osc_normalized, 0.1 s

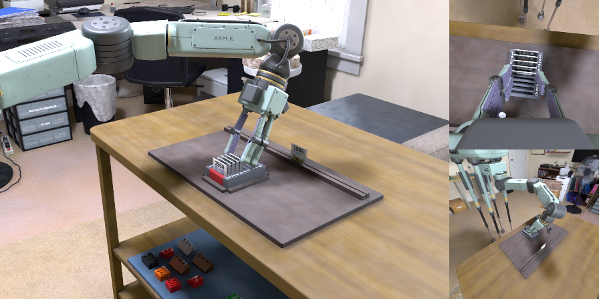R 697 -284 68, -51 11 -86, 21 98 0, 46. Camera -72 -771 491, 75 51 -42, 57 -82 0

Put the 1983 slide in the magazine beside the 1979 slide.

[0.000, 0.000, -0.003, 0.000, 0.000, 0.000, 0.04]
